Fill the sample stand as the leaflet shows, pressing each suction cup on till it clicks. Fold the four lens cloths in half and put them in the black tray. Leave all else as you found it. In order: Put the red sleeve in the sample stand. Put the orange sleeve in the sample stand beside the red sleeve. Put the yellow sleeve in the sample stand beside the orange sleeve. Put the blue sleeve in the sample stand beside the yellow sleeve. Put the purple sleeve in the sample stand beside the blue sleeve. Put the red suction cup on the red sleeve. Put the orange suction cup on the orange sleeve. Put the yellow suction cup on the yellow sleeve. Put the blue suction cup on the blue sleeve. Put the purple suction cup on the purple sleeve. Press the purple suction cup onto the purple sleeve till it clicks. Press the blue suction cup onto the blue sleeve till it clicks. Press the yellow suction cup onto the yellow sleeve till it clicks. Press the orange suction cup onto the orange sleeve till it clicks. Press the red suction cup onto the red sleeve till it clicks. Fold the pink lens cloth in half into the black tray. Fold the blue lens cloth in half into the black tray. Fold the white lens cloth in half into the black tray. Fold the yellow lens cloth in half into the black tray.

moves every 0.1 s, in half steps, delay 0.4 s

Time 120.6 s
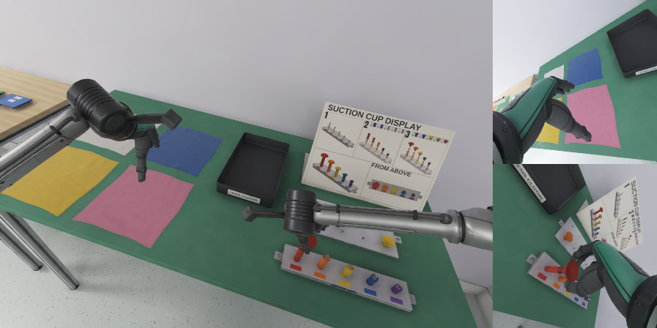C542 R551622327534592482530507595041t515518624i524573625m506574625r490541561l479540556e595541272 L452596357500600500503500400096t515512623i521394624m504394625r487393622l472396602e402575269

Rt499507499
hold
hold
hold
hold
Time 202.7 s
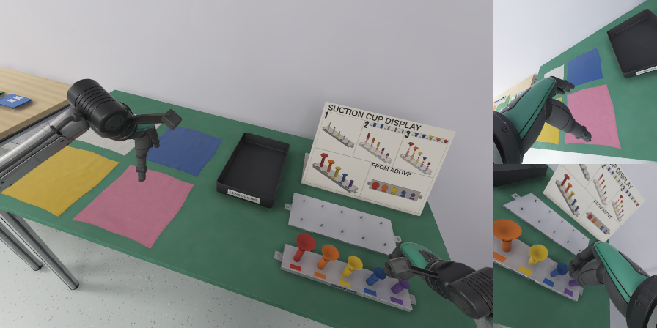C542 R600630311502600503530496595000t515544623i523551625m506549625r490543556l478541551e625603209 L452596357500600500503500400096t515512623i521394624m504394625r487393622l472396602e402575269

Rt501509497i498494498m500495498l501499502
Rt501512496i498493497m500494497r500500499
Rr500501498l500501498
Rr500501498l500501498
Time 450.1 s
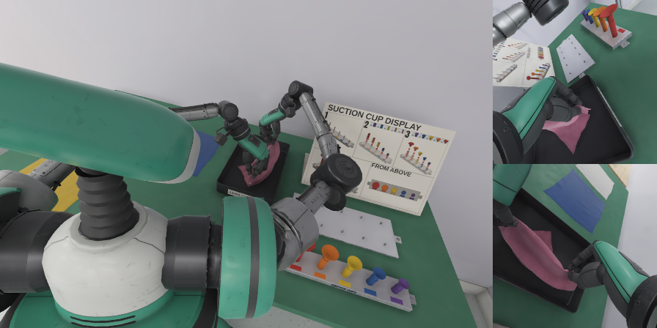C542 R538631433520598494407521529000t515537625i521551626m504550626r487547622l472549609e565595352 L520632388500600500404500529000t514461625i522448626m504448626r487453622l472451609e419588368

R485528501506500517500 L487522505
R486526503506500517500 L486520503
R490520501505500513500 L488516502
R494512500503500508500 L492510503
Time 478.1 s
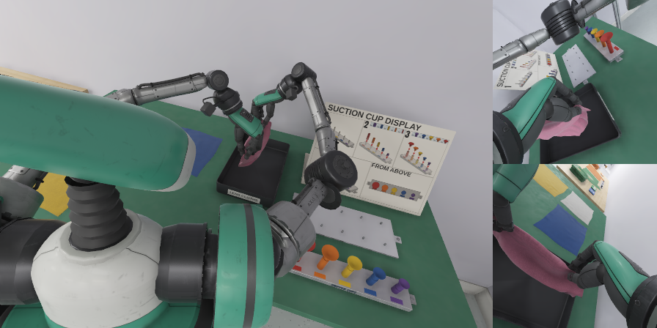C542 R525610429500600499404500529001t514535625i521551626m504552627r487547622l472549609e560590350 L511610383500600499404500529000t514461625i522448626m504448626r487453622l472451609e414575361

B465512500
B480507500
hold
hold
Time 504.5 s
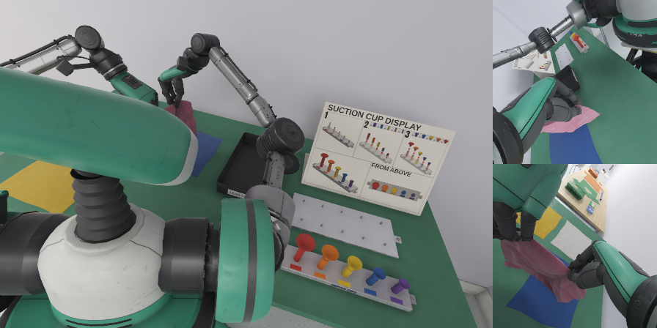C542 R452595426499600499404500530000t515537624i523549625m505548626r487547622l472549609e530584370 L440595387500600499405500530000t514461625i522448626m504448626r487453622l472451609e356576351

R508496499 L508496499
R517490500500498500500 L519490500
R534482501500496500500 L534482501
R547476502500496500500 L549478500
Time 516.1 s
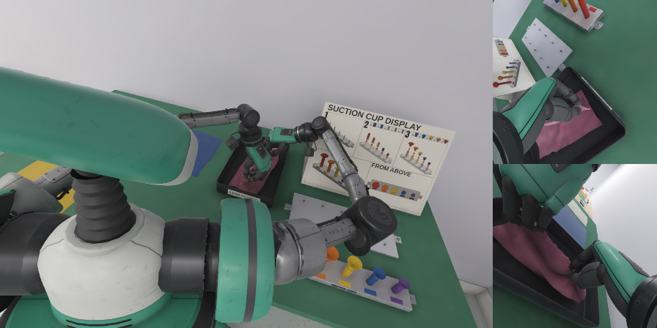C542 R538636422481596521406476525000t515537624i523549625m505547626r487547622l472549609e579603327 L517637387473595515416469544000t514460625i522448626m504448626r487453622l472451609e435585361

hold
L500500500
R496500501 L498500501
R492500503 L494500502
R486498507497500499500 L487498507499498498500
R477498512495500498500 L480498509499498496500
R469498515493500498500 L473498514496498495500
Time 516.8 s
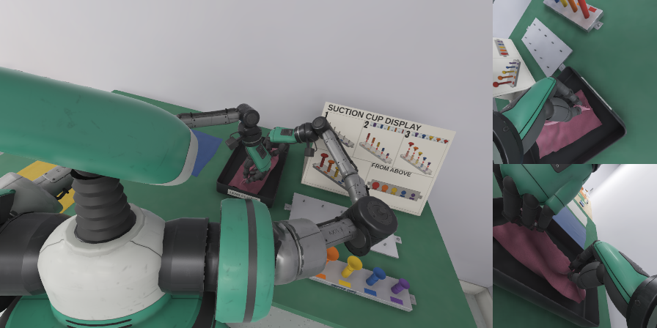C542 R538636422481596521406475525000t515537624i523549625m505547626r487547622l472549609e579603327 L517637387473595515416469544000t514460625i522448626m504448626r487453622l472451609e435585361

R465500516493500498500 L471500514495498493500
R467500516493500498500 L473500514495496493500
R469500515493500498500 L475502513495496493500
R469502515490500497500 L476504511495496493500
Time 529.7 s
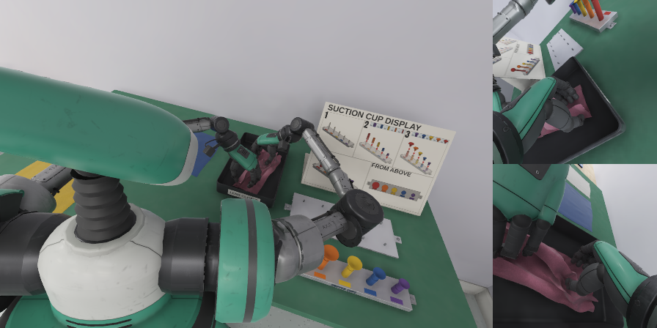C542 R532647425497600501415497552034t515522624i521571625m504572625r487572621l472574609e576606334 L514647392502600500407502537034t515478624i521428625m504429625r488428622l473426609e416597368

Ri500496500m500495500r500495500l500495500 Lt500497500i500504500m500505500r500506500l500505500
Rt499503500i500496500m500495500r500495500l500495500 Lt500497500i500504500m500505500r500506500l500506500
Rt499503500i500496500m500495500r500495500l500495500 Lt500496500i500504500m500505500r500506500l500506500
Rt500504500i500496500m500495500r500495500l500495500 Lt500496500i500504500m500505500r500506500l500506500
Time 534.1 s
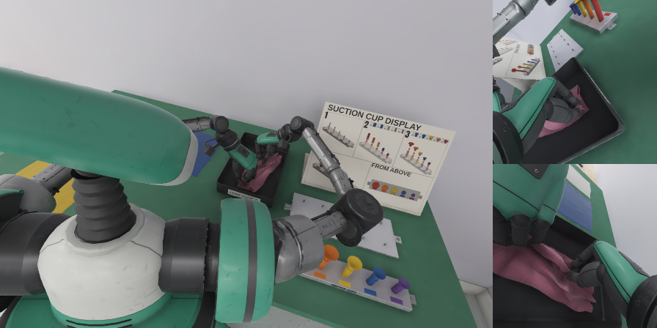C542 R533646425498600501415498552000t516536625i522550626m504550627r487547622l472549609e576605334 L514646392502600500407502537000t514464625i520450626m504451627r488453622l472451609e416597368

R481446500499484498500 L490446495500496500500
R481444500500484500500 L490446495
R481444500498484501500 L488444496500496500500
R477442502498482501500 L486440496500496500500
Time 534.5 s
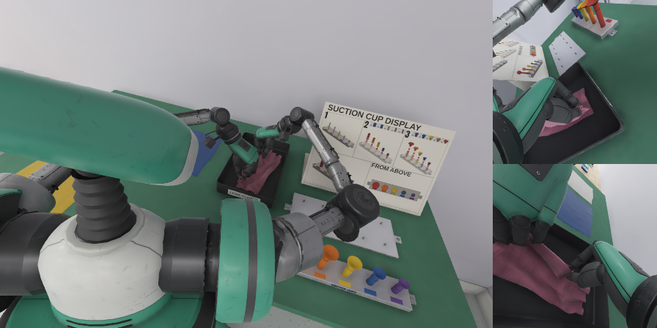C542 R531638425500600500411500546000t516536625i522550626m504550627r487547622l472549609e574604337 L513638392500600500407500536000t514464625i520450626m504451627r488453622l472451609e416593368

R471440502500482500500 L485440495
R469438502500482500500e477476531 L483438495498496501500e487460494
R468438501500482500500 L483438495e485456493
R470440500500484500500 L483438495500496500500e485460493
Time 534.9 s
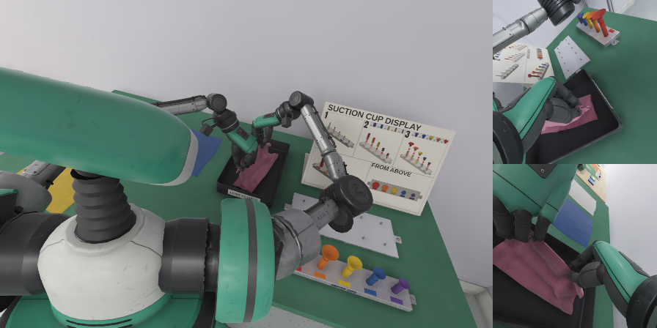C542 R527627426500600500406500535000t516536625i522550625m504550627r487547622l472549609e571602342 L511627391500600500406500534000t514464625i520450626m504451627r488453622l472451609e413587369

R471444502500484500500 L483444495
R477458502499488498500 L488458496500498500500
R485472501499492498500 L493472498
L497486499
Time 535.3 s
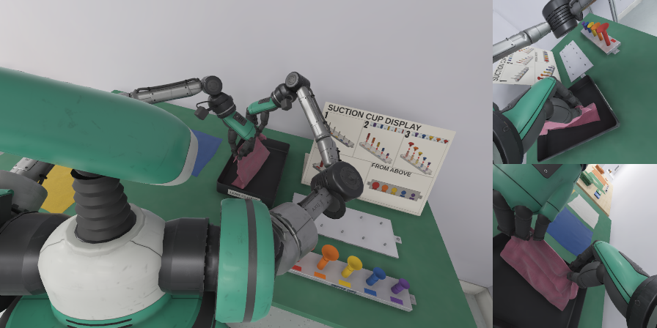C542 R520614426500600500403500523000t516536625i522550625m504550627r487547622l472549609e566598349 L507614390500600499405500531000t514464625i520450626m504451627r488453622l472451609e410580368

hold
hold
hold
R497498499
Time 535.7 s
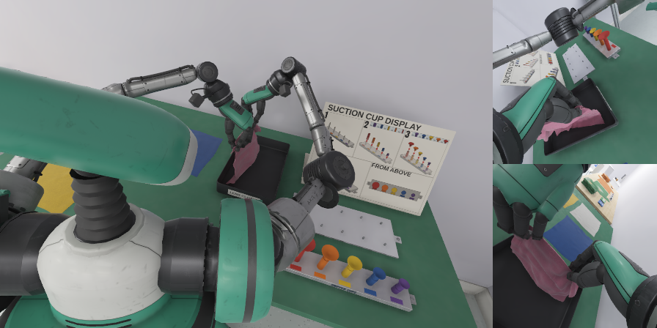C542 R516606426501600499401501515000t516536625i522550625m504550627r487547622l472549609e561594354 L505607390500600500405500530000t514464625i520450626m504451627r488453622l472451609e408575367

hold
hold
hold
hold
R498492501 L496492499
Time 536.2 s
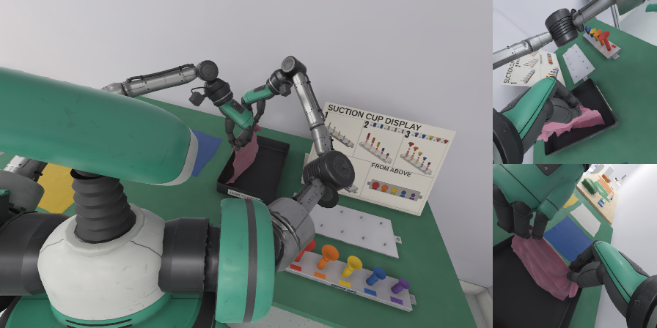C542 R516606426501600499401501515000t516536625i522550625m504550627r487547622l472549609e561593354 L505606390500600500405500530000t514464625i520450626m504451627r488453622l472451609e408575367

R496482499 L494482500500498500500
R489466500501502502500 L489466500
R485452501501504502500 L484454497
R485444501502504499500 L482444498
R484442502502504499500 L480442498e493472492
R479446501500504500500 L478446499e492470488
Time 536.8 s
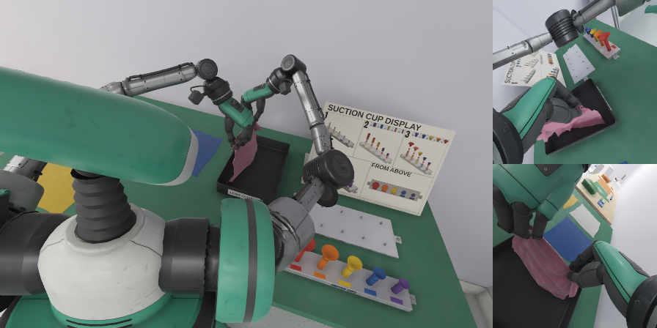C542 R516605426501600499401501515000t516536625i522550625m504550627r487547622l472549609e560593355 L504605390500600500405500530000t514464625i520450626m504451627r488453622l472451609e408574367

R475450502500504500500 L475450500
R467464508500502500500 L466464506
R458472513 L457472511
R452480515 L452480513
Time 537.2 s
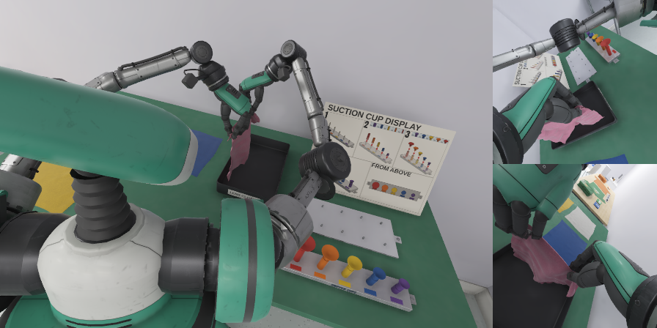C542 R513594427500600500402500518000t516536625i522550625m504550627r487547622l472549609e557588357 L501594390500600500404500529000t514464625i520450626m504451627r488453622l472451609e407570366

R450484513 L452484513
R455494512 L457494511
R465506510 L465506510
R475518509 L475520507
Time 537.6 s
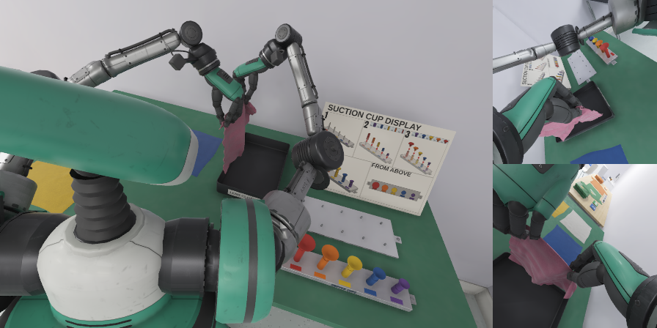C542 R506586428500600500402500520000t516536625i522550626m504550627r487547622l472549609e551583361 L494586391500600500404500529000t514464625i520450626m504451627r488453622l472451609e403567364

R485526505 L483528506e477508500
R491524503e506510500 L489524504e479504501
R494516500 L494514502e487506500
R497504499 L497504499
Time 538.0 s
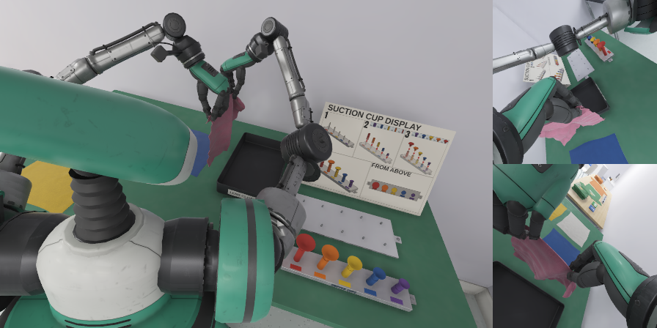C542 R497585431500600500402500520000t516536625i522550626m504550627r487547622l472549609e545581364 L485585394500600500404500529000t514464625i520450626m504451627r488453622l472451609e397568365

hold
hold
L500500500
hold
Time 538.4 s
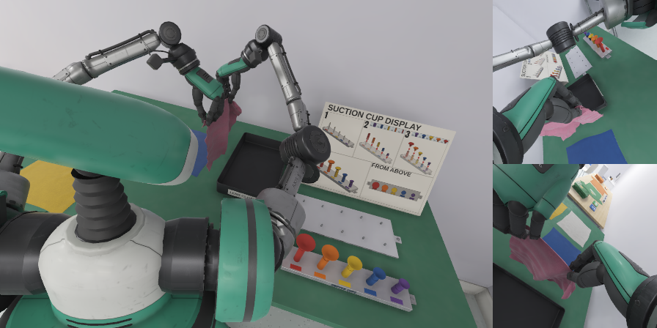C542 R495589432500600500402500520000t516536625i522550626m504550627r487547622l472549609e545583364 L483590395500600500404500529000t514464625i520450626m504451627r488453622l472451609e393569365

hold
hold
hold
hold
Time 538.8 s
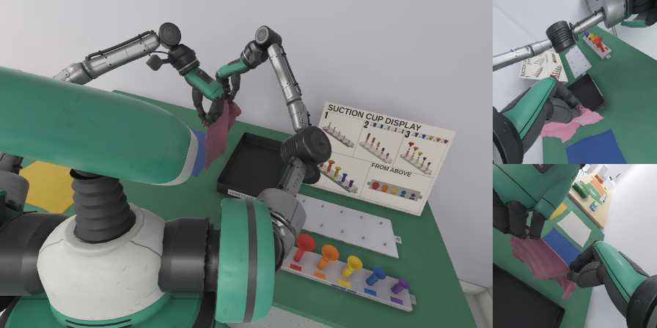C542 R494590432500600500402500520000t516536625i522550626m504550627r487547622l472549609e545584364 L483590395500600500404500529000t514464625i520450626m504451627r488453622l472451609e393569365

hold
hold
hold
hold
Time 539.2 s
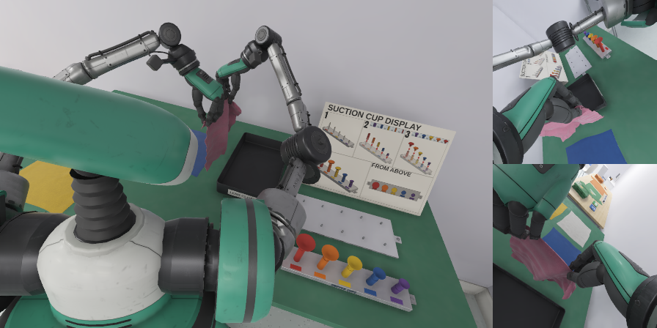C542 R494590432500600500402500520000t516536625i522550626m504550627r487547622l472549609e545583364 L483590395500600500404500529000t514464625i520450626m504451627r488453622l472451609e393569365

hold
hold
hold
hold
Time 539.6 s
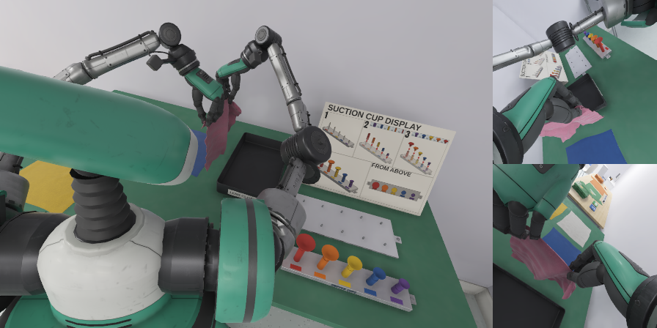C542 R494590432500600500402500520000t516536625i522550626m504550627r487547622l472549609e545583364 L483590395500600500404500529000t514464625i520450626m504451627r488453622l472451609e393569365

R500504500500496500500 L499504498
R501508497500492500500 L501510497
R503518497500484500500 L505518496
R506524494500478500500 L511524494502500499500
R514528493498482501500 L521528493
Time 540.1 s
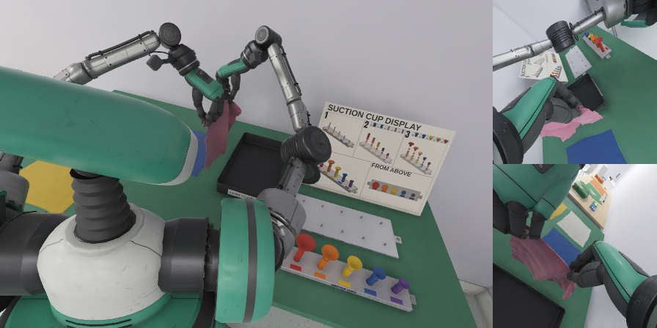C542 R494590432500600500402500520000t516536625i522550626m504550627r487547622l472549609e545583364 L483590395500600500404500529000t514464625i520450626m504451627r488453622l472451609e393569365

R522528490498490501500 L528528490
R530528489500496500500 L536528487
R536528487 L538528487
R536526487 L540528488
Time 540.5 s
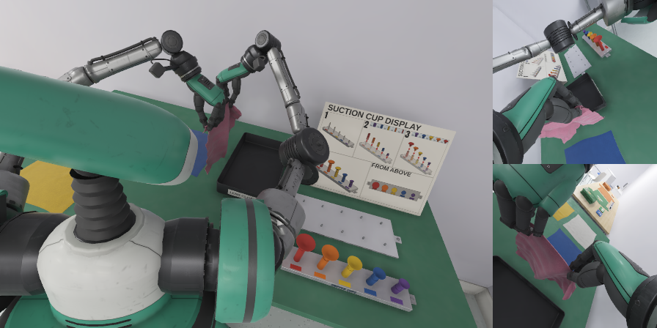C542 R495594431500600500400500508000t516536625i522550626m504550627r487547622l472549609e545585364 L484594394500600500404500529000t514464625i520450626m504451627r488453622l472451609e393571366

R536528487 L538526489e524502502
R534528488 L537528489
R533530491 L535530490
R531532491 L535534490
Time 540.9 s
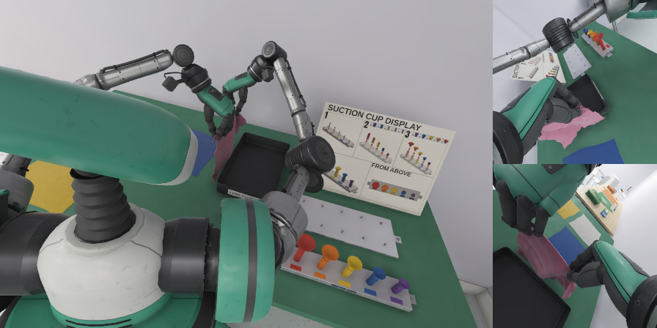C542 R502600429500600500400500505000t516536625i522550626m504550627r487547622l472549609e550589362 L491600391500600500404500530000t514464625i520450626m504451627r488453622l472451609e396573367

R528536490 L533534491
R528536490 L532534489
R528534490 L533534491
R531530491e524508479 L533530491
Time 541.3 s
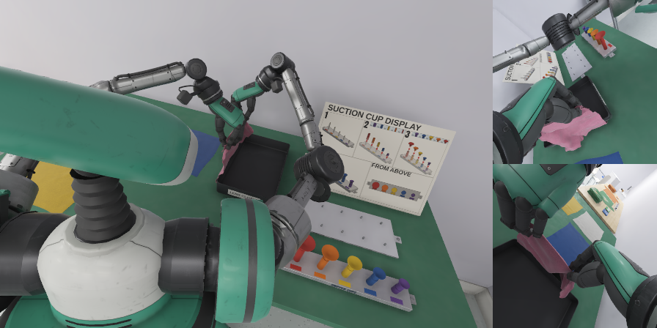C542 R509606427500600500400500505000t516536625i522550625m504550627r487547622l472549609e556593359 L499606389500600500404500529000t514464625i520450626m504451627r488453622l472451609e401575367

R533526491 L535526490e523506498
R534522488 L536522487e527502497
R534520488 L538518487
R534520488 L538520489
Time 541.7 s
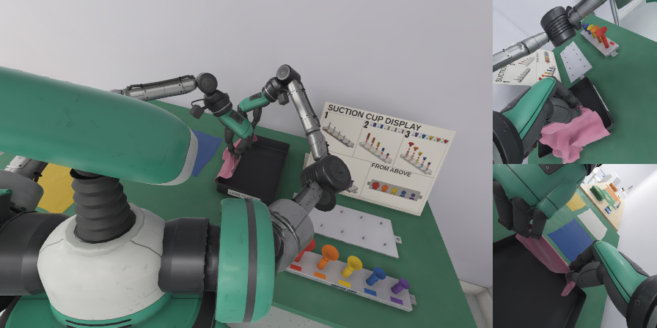C542 R515614425500600500400500505000t516536625i522550625m504550627r487547622l472549609e560597355 L506614387500600500404500530000t514464625i520450626m504451627r488453622l472451609e406578368

R535520490 L537520489
R535518490 L535518490
R535516490 L535516490
R532514489 L535516490
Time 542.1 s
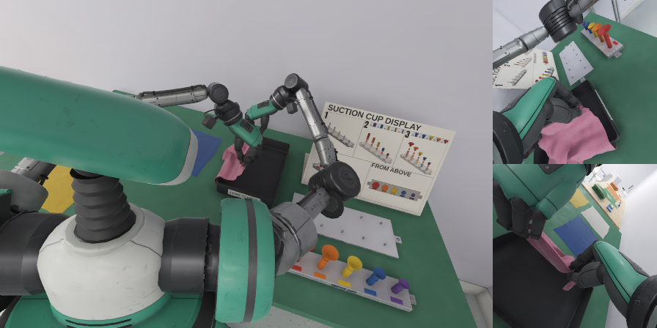C542 R522618422500600500400500505000t516536625i522550625m504550627r487547622l472549609e565598350 L514618385500600500404500530000t514464625i520450626m504451627r488453622l472451609e412579367

R530514489 L534514488
R528514490 L532514489
R527514493 L529514492
R521516493 L523516494e521500493
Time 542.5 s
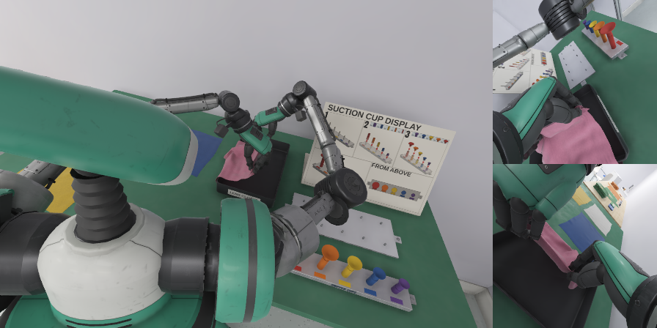C542 R529622420500600500400500505000t516536625i522550625m504550627r487547622l472549609e568600346 L521622383500600500404500530000t514464625i520450626m504451627r488453622l472451609e419581366

R515516495 L515516495
R508512497 L508512497
R502508499 L503508497
hold
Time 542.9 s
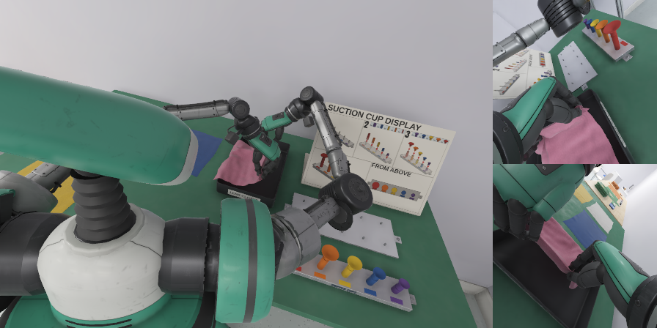C542 R535626418500600500400500505000t516536625i522550625m504550627r487547622l472549609e571601343 L527625381500600500404500530000t514464625i520450626m504451627r488453622l472451609e425583365

L500502500
L500500500
hold
hold
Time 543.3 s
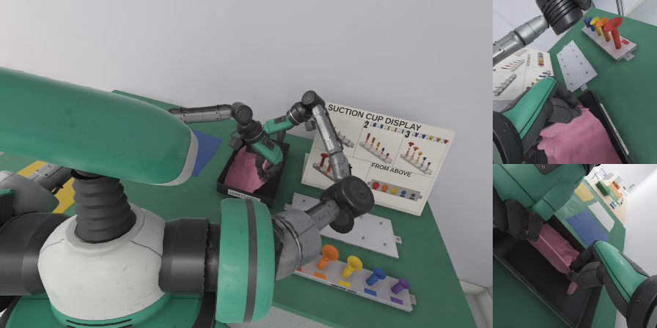C542 R536628418500600500400500505000t516536625i522550625m504550627r487547622l472549609e571602342 L529628380500600500404500530000t514464625i520450626m504451627r488453622l472451609e427583364

hold
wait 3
Rt500518494i499492497m500493497
Rt500515495i499493497m500494497
Rt500513496i499494498
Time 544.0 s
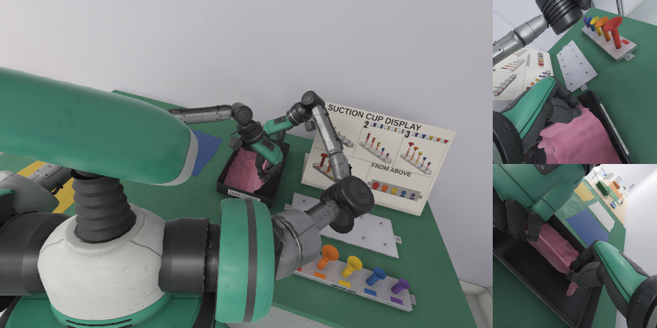C542 R536628418500600500400500505000t516536625i522550625m504550627r487547622l472549609e571602342 L529628380500600500404500530000t514464625i520450626m504451627r488453622l472451609e427584364

Rt500512497i499495498
Rt500511497i499496499m501495498
Rt500510498
Ri499497499
R501498504t499509498
R502498506
R503500508t499508498m501496498
R503500508
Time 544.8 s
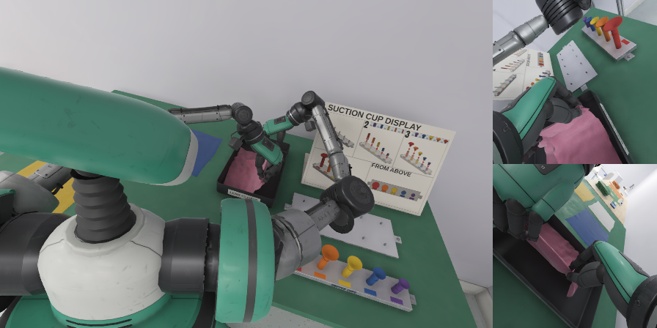C542 R536628418500600500400500505000t516535626i522550626m503550627r487547622l472549609e571602342 L529628380500600500404500530000t514464625i520450626m504451627r488453622l472451609e427584364

R501498508
R500498506
R500500506
R500500506
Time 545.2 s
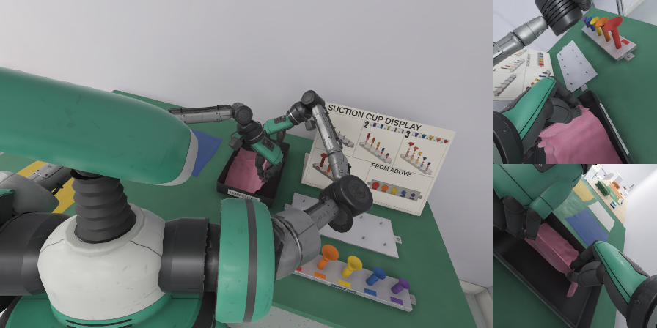C542 R537628419500600500400500505000t516535626i521551626m504550627r487547622l472549609e571602343 L529628380500600500404500530000t514464625i520450626m504451627r488453622l472451609e427584364

R500498506
R503498508
R503500508
R502500506
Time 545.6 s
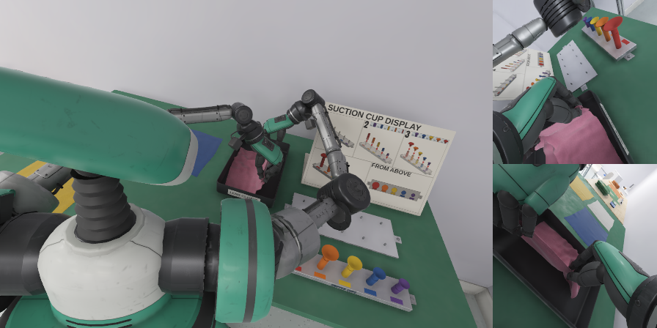C542 R537628420500600500400500505000t516535626i521550626m504549627r487547622l472549609e570602344 L529628380500600500404500530000t514464625i520450626m504451627r488453622l472451609e427584364

Rt499507498
hold
hold
hold
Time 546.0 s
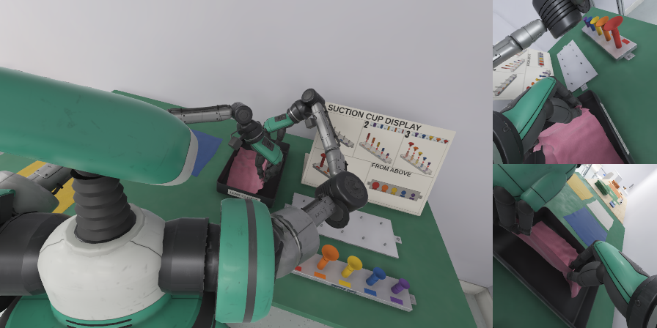C542 R537628422500600500400500505000t516536626i521551626m504549626r487547622l472549609e569602345 L529628380500600501404500529000t514464625i520450626m504451627r488453622l472451609e427584364

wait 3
R499498503
R500498506
R501500508i500496499
R503500508
R503500508
R503498508
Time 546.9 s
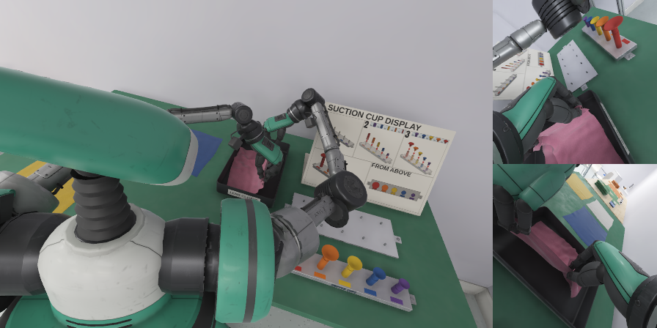C542 R537628422500600500400500505000t517536626i521551626m504549626r487547622l472549609e569602346 L529628380500600501404500529000t513464625i520450626m504451627r488453622l472451609e427584364

R501498508
R501498510
R501500510
R501500508
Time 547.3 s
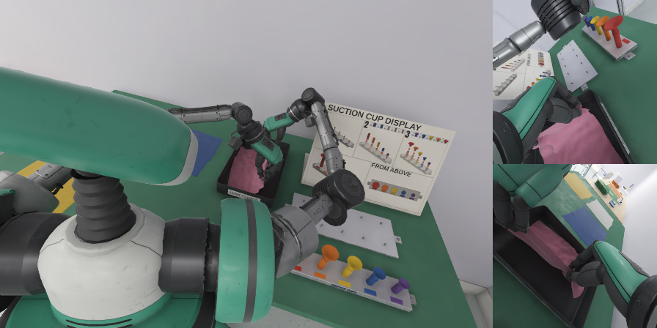C542 R537628424500600500400500505000t518537626i522552626m504548626r487547622l472549609e568602347 L529628381500600501404500529000t513464625i520450625m504451627r488453622l472451609e427584364

R501500508
R503498508
R503498508
R501500510
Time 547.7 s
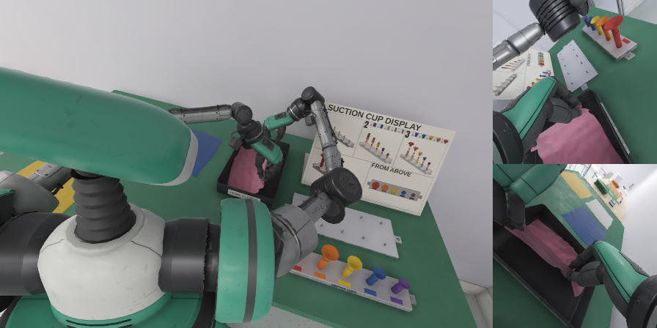C542 R538628425500600500400500505000t518537626i522552626m504548626r487547622l472549609e566601348 L529628381500600501404500529000t513464625i520450625m504451627r488453622l472451609e427584364

R501500508
hold
hold
hold
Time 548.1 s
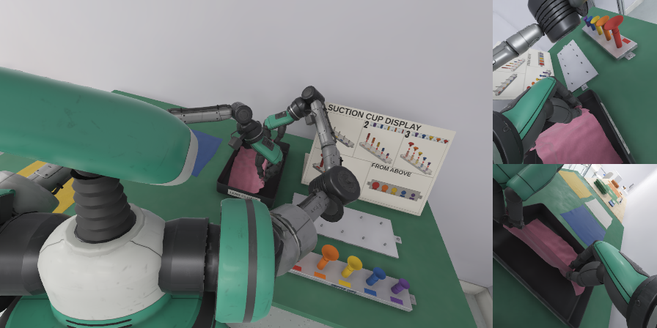C542 R538628426500600500400500505000t519536626i522552626m504548626r487547622l472549609e566601349 L529628381500600501404500529000t513464625i520450625m504450627r488453622l472451609e427584364

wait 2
Rt497510497i499493498m500497499
Rt498516495i498490497m500496498
Rt499522492i498487495m500494497
hold
R502500499500502500500m501495497
R506498498500504500500
R509498495502508499500
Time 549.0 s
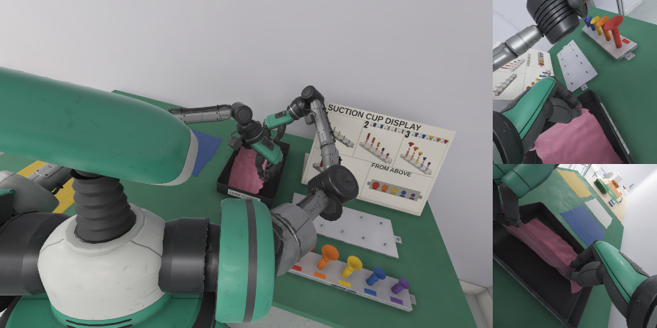C542 R538628427500600500400500505000t518537626i522552626m504547626r487547622l472549609e565601350 L529628380500600501404500529000t513464625i520450625m504451627r488453622l472451609e427584364

R511498490502510499500
R513498489506510498500
R516498490508510499500
R516498492510510499500i498487495
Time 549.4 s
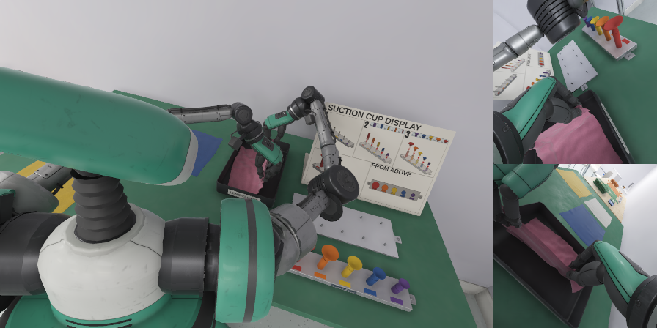C542 R538628427500600500400500506000t518538626i522552626m504545625r487547622l472549609e565601349 L529628380500600501404500529000t513464625i520450625m504451627r488453622l472451609e427584364

R514498493508508499500
R511498494506506500500
R507498495504504501500
R504498499502502499500
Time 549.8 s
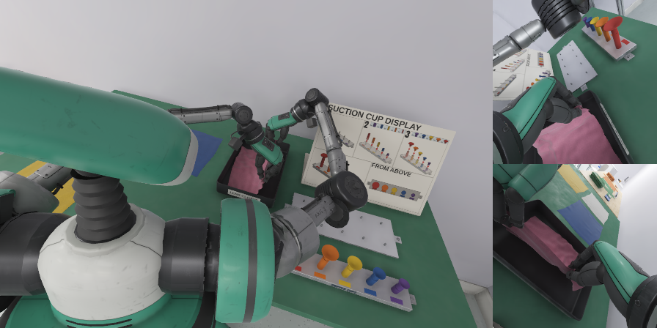C542 R541628425501600503401500513000t518538626i522552626m504545625r487547622l472549609e569602344 L529628380500600500404500530000t513464625i520450625m504451627r488453622l472451609e427584364

R502498499
hold
hold
hold
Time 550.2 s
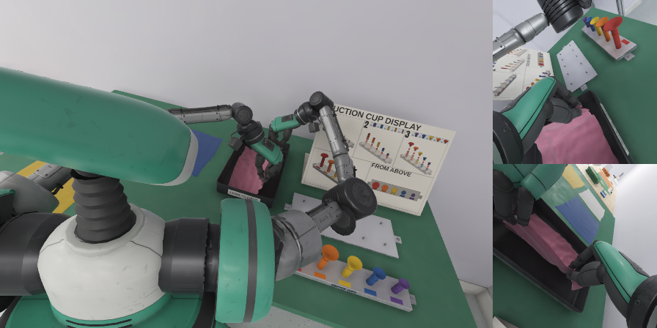C542 R543628424501600508402500518000t518538626i522552626m504545625r487547622l472549609e573602340 L529628380500600500404500530000t513464625i520450625m504451627r488453622l472451609e427584364

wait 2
R496502499500502500500 L498502501
R492506501500504500500 L495506504
R484510503499506503500 L488508508501500502500
R477510508499504504500 L481508513500500506500
R472508510503502508500e499500503 L477508512501498508500
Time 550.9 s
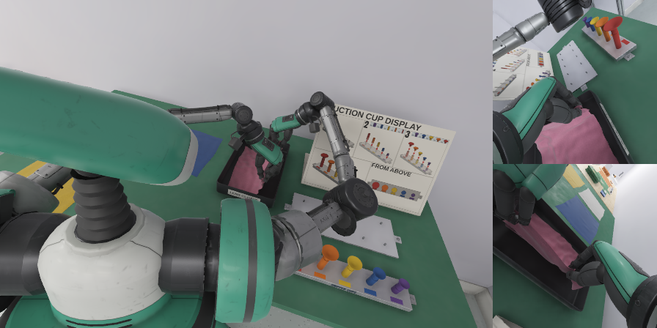C542 R544628424502600508402500518000t518538626i522552626m504545625r487547622l472549609e573602340 L529628380500600500404500530000t513464625i520450625m504451627r488453622l472451609e427584364

R472506510503500508500 L475508513503498509500
R472506512503500508500 L472508512503500509500
R470508513501500510500 L473508514503500509500
R473510514501500510500 L475512513503500509500
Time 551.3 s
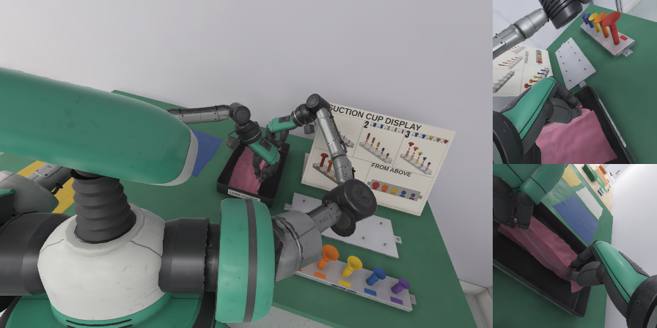C542 R540630425500600508402498521000t518538626i522552626m504545625r487547622l472549609e573603340 L526630382498600500404498529000t513464625i520450625m504451627r488453622l472451609e426584365

R475512513501498510500 L479514512503500509500
R477514512504498511500 L480514509502500512500
R478516510504500511500 L480514509502500512500
R480518509500500511500 L482516509503500508500
